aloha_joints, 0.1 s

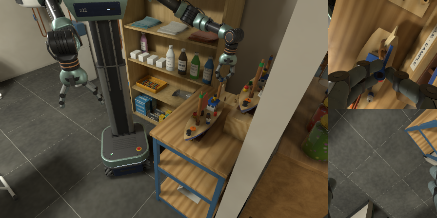R joints 46 -18 64 -13 -110 -82, 614 -87 350, 0 0 -100, 0 100 0, 126, tips 0 -75 146, 12 74 147, -12 74 147. L joints 10 57 66 57 -88 -138, 416 627 258, -2 -4 -100, 47 88 -4, 4, tips 0 11 145, 12 -7 146, -12 -12 146. Torso joints 927. Base. Camera 1268 88 785, -77 18 -62, 23 97 0
[0.174, 0.993, 1.160, 1.002, -1.544, -2.405, 0.03, 0.000, 0.011, 0.145, 0.012, -0.007, 0.146, -0.012, -0.012, 0.146, 0.795, -0.309, 1.111, -0.229, -1.922, -1.426, 1.00, 0.000, -0.075, 0.146, 0.012, 0.074, 0.147, -0.012, 0.074, 0.147, 0.927, 0.000, 0.000, 0.000]

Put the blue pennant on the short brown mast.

[0.136, 1.017, 1.170, 1.045, -1.513, -2.422, 0.00, 0.000, 0.001, 0.141, 0.012, -0.001, 0.143, -0.012, -0.002, 0.142, 0.794, -0.310, 1.114, -0.230, -1.923, -1.427, 1.00, 0.000, -0.075, 0.146, 0.012, 0.074, 0.147, -0.012, 0.074, 0.147, 0.927, 0.000, 0.000, 0.000]
